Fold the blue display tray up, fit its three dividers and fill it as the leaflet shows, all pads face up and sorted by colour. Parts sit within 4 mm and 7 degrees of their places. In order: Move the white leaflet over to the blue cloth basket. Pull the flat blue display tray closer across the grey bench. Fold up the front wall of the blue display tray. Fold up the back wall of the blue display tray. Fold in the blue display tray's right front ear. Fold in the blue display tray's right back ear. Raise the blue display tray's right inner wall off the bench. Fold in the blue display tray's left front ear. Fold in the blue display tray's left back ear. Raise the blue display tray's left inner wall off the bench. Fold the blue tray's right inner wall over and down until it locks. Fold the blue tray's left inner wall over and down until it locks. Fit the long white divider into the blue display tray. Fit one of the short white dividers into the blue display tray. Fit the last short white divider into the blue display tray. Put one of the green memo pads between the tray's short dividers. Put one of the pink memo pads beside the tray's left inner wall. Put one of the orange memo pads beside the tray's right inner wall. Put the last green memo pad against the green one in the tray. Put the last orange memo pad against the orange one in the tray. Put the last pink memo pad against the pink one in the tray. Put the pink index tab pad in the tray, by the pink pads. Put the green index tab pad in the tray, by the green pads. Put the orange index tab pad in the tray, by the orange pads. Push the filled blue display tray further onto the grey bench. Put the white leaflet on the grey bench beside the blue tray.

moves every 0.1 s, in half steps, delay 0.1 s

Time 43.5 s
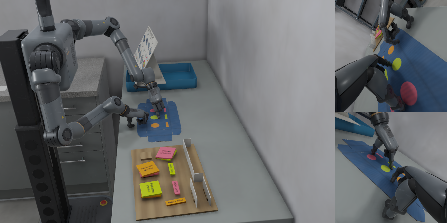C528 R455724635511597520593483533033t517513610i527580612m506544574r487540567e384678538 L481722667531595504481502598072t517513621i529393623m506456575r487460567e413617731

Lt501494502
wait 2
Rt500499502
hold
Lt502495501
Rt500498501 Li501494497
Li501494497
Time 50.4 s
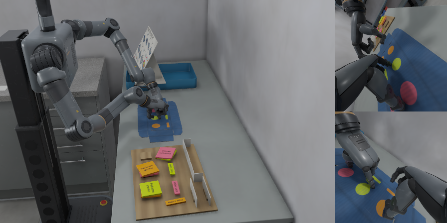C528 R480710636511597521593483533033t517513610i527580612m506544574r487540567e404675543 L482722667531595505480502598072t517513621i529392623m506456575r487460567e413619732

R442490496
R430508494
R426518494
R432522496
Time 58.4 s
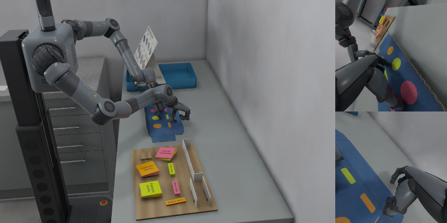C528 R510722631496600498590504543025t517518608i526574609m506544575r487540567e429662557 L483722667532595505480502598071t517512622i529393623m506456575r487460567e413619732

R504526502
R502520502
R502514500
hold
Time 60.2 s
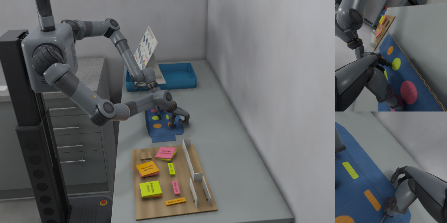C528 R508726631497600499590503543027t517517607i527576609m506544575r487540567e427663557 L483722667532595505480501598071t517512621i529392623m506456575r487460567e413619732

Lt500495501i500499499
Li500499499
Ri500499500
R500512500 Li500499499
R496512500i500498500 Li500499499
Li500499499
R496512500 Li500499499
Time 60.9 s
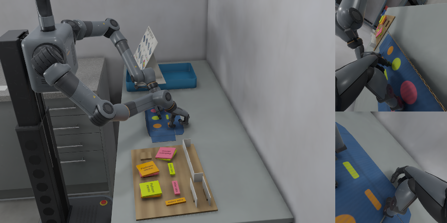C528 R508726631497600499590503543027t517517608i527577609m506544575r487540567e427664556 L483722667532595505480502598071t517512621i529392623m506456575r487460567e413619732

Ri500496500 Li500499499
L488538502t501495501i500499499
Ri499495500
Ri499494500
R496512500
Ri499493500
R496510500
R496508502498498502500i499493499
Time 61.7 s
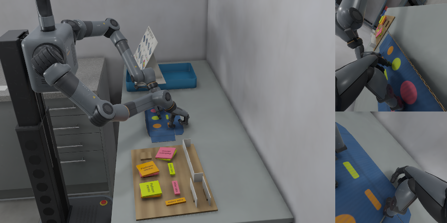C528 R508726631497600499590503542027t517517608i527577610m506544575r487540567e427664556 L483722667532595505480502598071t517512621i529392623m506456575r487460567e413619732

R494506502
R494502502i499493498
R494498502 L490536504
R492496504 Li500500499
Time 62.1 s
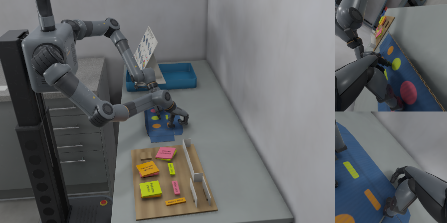C528 R507725631497600498590504542027t517517608i527576610m506544575r487540567e427664555 L482722666532595505481502598071t516512621i529392623m506456575r487460567e413618731

R492494504i499493497 Lt503495501i500500499
R492492504
R490490504 L494534504
R490490502i499493497
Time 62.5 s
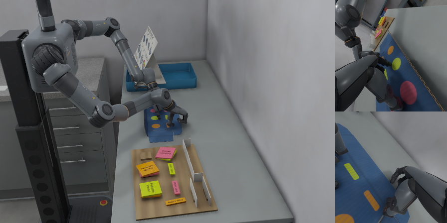C528 R506723631497600498590504543025t517517608i526573609m506544575r487540567e426664554 L482722666532595504481502598071t516512621i529392623m506456575r487460567e413618731

R494486498i500502501
R492484498i500505502 Lt504496502
R488482498 Li500501500
R484482498 Lt505495502
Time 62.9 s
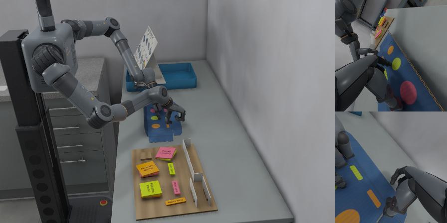C528 R503719631497600498590504543025t517517608i526573609m506544575r487540567e425664551 L482722666532595504482502598071t516512621i529392623m506456575r487460567e414618731

R476486497i500501500 L494536506t505495501
R470492495i500501500 Lt505496501
R466498495e485506478 Li500499499
R462506497e483506478 Lt505496501
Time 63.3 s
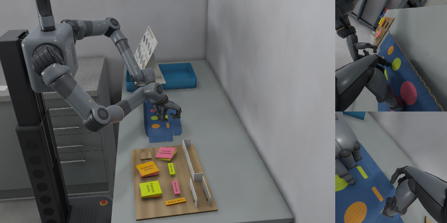C528 R496715630497600498590503543026t517517608i527575609m506544575r487540567e422666547 L482722666532595504482502598071t516512621i529393623m506456575r487460567e414618731

R466512497 Lt506496501
R470518497
R478520497
R486520498 Lt506496501
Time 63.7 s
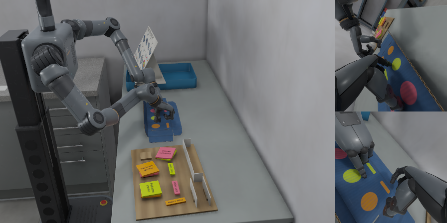C528 R488717629497600498590504543026t517517608i527575609m506544575r487540567e417668544 L482722666532595504482502598071t516512621i529392623m506456575r487460567e414618731

R494516500
R500512500
Lt507496501
hold
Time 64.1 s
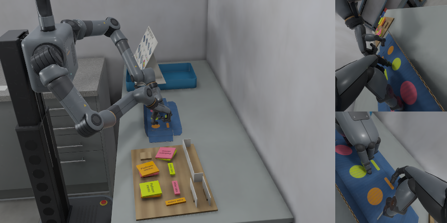C528 R486720628497600498590504543026t517517608i527575609m506544575r487540567e416669543 L482722666532595504482502598071t516512621i529392623m506456575r487460567e414618731

hold
R506476500
R508452502
R528452503
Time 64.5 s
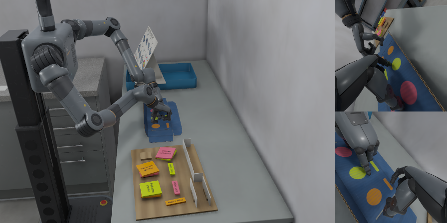C528 R486714629497600498590503543026t517517608i527575609m506544575r487540567e417668543 L482722666532595504482502598071t517512621i529392623m506456575r487460567e414618731

R550468506
R570488510500498502500
R582504510500496500500
R586512511 Lt507496501
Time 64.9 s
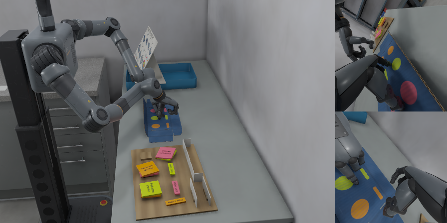C528 R499710630497600498589504545026t517517608i527575609m506544575r487540567e425663548 L482722666532595504482502598071t517512621i529392623m506456575r487460567e414618731

R582518510500498500500
R560532508
R538546505
R520554501
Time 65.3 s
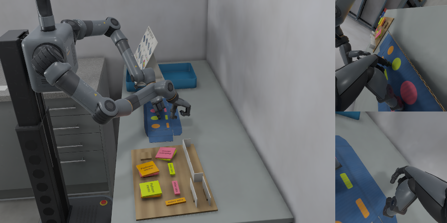C528 R511716632496600497589505545026t517517608i527575609m506544575r487540567e431660557 L482722666532595504482502598071t517512621i529392623m506456575r487460567e414618731

R508552500 Lt507496501
R502544500e496504506
R502532502
R504522500 Lt508496501
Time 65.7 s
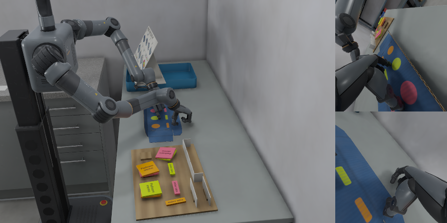C528 R512724632497600498589504545026t517517608i527575609m506544575r487540567e430661559 L482722666532595504482502598071t517512621i529392623m506456575r487460567e414617731

R504518500
R504512500
R504508500 Li500500499
hold
hold
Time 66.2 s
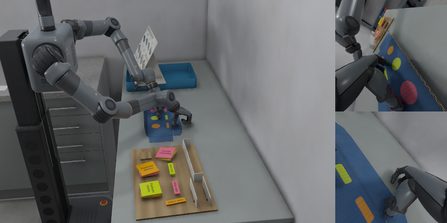C528 R512726632497600498589504545025t517518607i527574609m506544575r487540567e430661559 L482722666532595504482502598071t517512621i529392623m506456575r487460567e414617731

Rt500501500
hold
Ri500501501
R498508500
R484508498
R476508497 Li500500499
R482510497
R490510498
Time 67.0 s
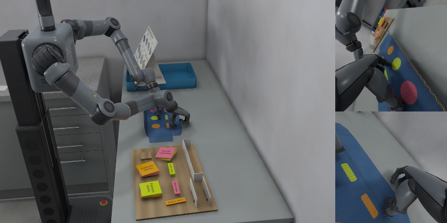C528 R508726632497600498589503545025t517518607i527575609m506544575r487540567e427663557 L482722666532595504482502598071t517512621i529392623m506456575r487460567e414617731

R494510498
R496510498
Li500500499
Li500500499
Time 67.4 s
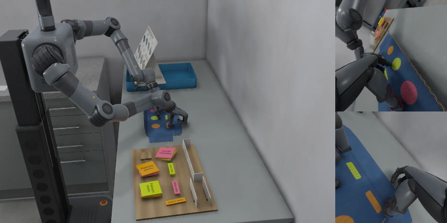C528 R506726632497600498589503545026t517518607i527576609m506544575r487540567e426664556 L482722666532595504482502598072t517512621i529392623m506456575r487460567e414617731

hold
Ri500498501
Li500501500
R498510500
R492510498
R492510498i500497500
R494508500 Li500500499
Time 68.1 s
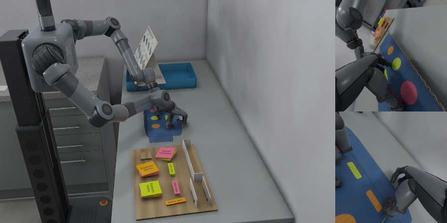C528 R506726631498600498589503545027t517518608i527578610m506544575r487540567e426664555 L482722666532595504483502598072t517513621i529393623m506456575r487460567e414617731

R494506500i499494499
R494504500
R494500502i499492498
R492498502i499491497 L494534506
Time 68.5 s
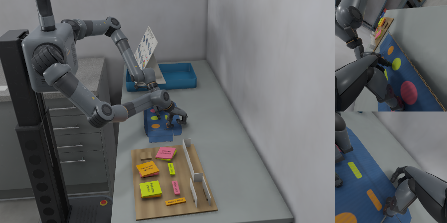C528 R505725631497600498589503545028t517518608i527580611m506544575r487540567e426664555 L482722666532595504483502598072t517513621i529393623m506456575r487460567e414617731

R492494502i499490497
R490492502i499489496
R488490504i499488496
R488490504
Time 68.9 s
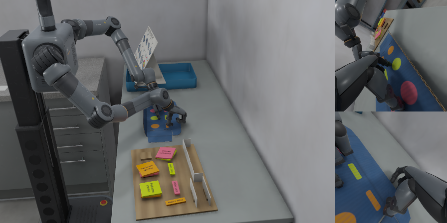C528 R504723631497600498590504544027t517518608i527579610m506544575r487540567e425664553 L482722666532595504483502599072t517513621i529392623m506456575r487460567e415616731

R486488504i499487496
R482484505i499487495
R476484505i499486495
R470486503
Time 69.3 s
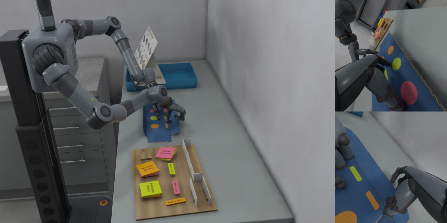C528 R502718631498600498590503544026t517518608i527576608m506544575r487540567e425664551 L482722666532595504484502599072t517513621i529392623m506456575r487460567e415616731

R464492501t500499500
R460500497i499491498
R456508495i499495500
R456512493i500500502e481510477
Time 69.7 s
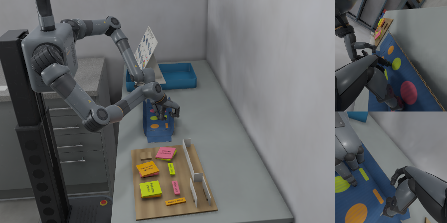C528 R493715631497600498589503545021t517517607i526565605m506544575r487540567e421667547 L482722666532595504484502599071t517512621i529392623m506456575r487460567e415617731

R464508497i501507503
R468516497i501509503
R476520499
R484520498
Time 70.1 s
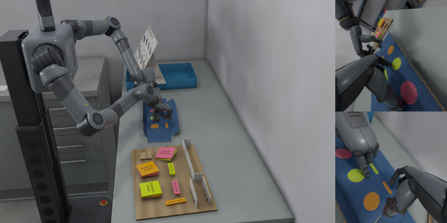C528 R485718630497600498589503545025t517517607i526573608m506544575r487540567e417669544 L482722666532595504484502599071t517512621i529392623m506456575r487460567e415617731

R492516498
R498512500
hold
hold
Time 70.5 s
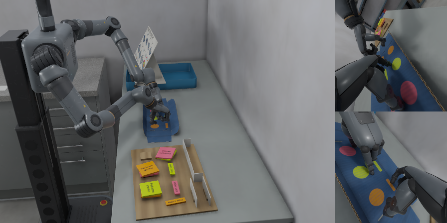C528 R483720630497600498589504545026t517517607i526574609m506544575r487540567e415669543 L482722666532595504484502599071t517512621i529392623m506456575r487460567e415617731

Lt509496502
R504496500 Li500501500
R504472500
R512454500 Lt509496501
R534456501 Li500500499
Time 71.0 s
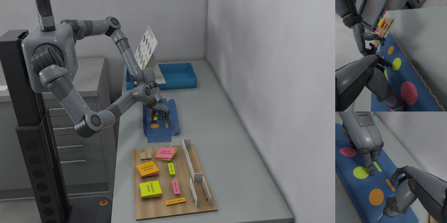C528 R483715630497600498589504545026t517517607i526574609m506544575r487540567e416668543 L481722666532595503484502599071t517513622i529393623m506456575r487460567e415617731

R556470502500502502500
R574492504 Li500500499
R584508503500502500500 Li500500499
R584514503500504500500
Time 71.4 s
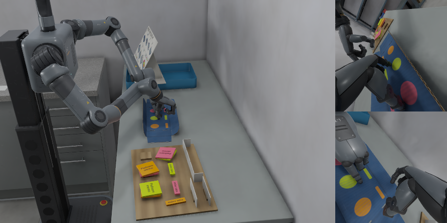C528 R496710630496600498590504544026t517517607i527574609m506544575r487540567e424664548 L482722666532595504483502599071t517512622i529392623m506456575r487460567e415617731

R578520502e535478533
R556534502e523486527
R534548501500502498500e507498522
R516556502
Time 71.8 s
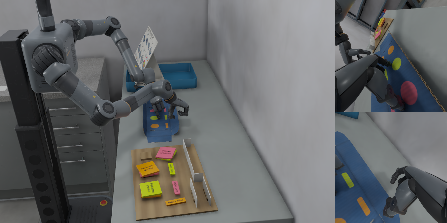C528 R509715630496600498590505543026t517517607i527574609m506544575r487540567e429661555 L482722666532595504483502599071t517512622i529392623m506456575r487460567e414617731

R508554502 Lt508497500
R504542502
R504530500
R502524500 Lt508496501
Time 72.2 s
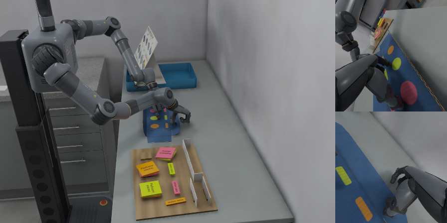C528 R510724631497600497590504542026t517517607i527574609m506544575r487540567e428663557 L482722666532595504483501599072t517512621i529392623m506456575r487460567e414617731

R502518500t500500501
hold
R504510500 Li500501500
Li500501500
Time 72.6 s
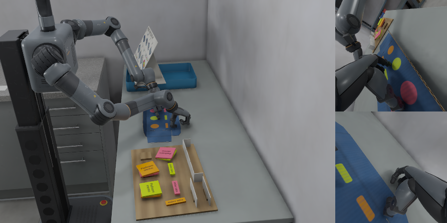C528 R510726631497600498590504542025t517518607i527574609m506544575r487540567e428663558 L481722666532595504483501599072t517512621i529392623m506456575r487460567e415617731

Li500501500
Ri500501501 Li500501500
Li500501500
R504508500500500502500 Li500501500
Li500501500
R494508498t500499501 Li500501500
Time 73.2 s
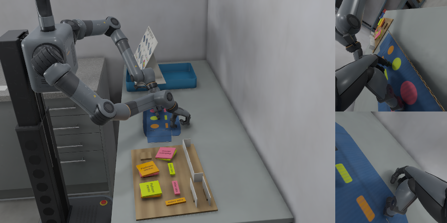C528 R510726631497600498590504542025t517518608i526574609m506544575r487540567e428663558 L481722666532595504483502599072t517512621i529392623m506456575r487460567e415617731

R482510499 Li500501500
R480512499t500498500 Li500501500
R486512498 Li500501500
R492512498 Li500501500
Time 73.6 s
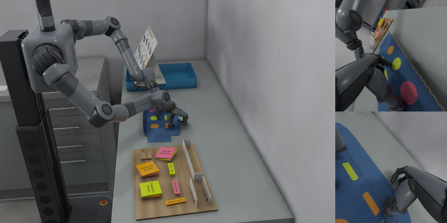C528 R506726631497600498590503542026t517518607i527575609m506544575r487540567e426665555 L481722666532595504483502599072t517512621i529392623m506456575r487460567e415617731

R494512498 Li500501500
Rt501499501 Li500501500
Lt507495502i500501500
R500512498t500501500i500498500r500500499 Li500501500
Rt500504500i499495499m500500497r500500497
Rt500505500i499494499
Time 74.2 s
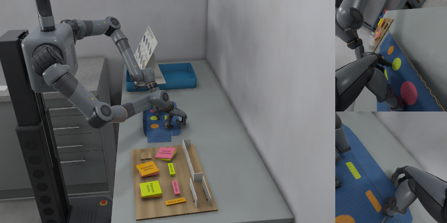C528 R505726630497600498591503542026t517518607i527576609m506544575r487540566e425665555 L481722666532595504483502599072t517513621i529393623m506456575r487460567e415617731

R498510500m500500497r500500497 Lt507496501
R492510498t500501500i500496500m500500497r500500497
R488510498m500500497r500500497
R490508498t500496500i500499500m500500504r500500504
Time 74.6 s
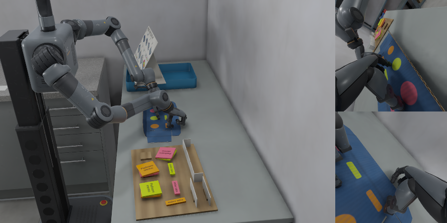C528 R504726630497600498591503542023t517522607i527577609m506544571r487540562e424666554 L481722666532595504483502599071t517512621i529393623m506456575r487460567e415617731

R492506500i500497500m500500505
Ri500495500
hold
Ri499492499
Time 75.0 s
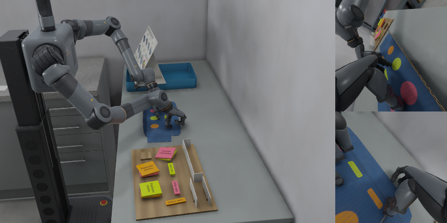C528 R503726630497600498591504542028t517518607i527580610m506544575r487540567e424666553 L481722666532595504483502599071t517512621i529393623m506456575r487460567e415617731

R504504500500500500500
Ri499491498
R502504500i499491498
Ri499491498 Li500500499
hold
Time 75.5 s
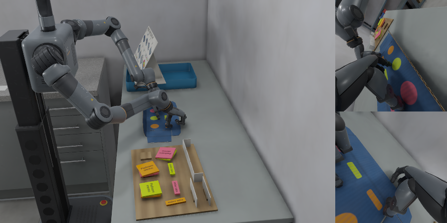C528 R504725630498600498591503541027t517518607i527577609m506544575r487540567e424666554 L481722666532595504483502599071t517512621i529392623m506456575r487460567e414617731

Ri499491498
hold
Ri499491498
hold
Ri499491497
Ri499490497
hold
